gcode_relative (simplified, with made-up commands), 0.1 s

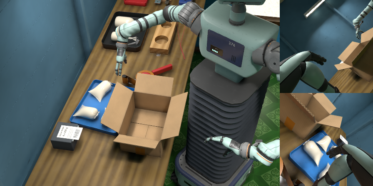R 244 -516 153, 0 0 -100, 93 38 0, 81, tips 13 -10 103, 18 89 104, 3 90 105. L 437 220 294, 18 -59 -79, -23 75 -62, 81, tips 13 10 103, 18 -89 104, 3 -89 105. Base. Camera 1248 633 1585, -47 -49 -73, -67 74 -5

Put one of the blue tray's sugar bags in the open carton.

T1 G91 G1 X5.3 Y5.4 Z-3.7 A0.0 B0.0 C0.3 S80.6
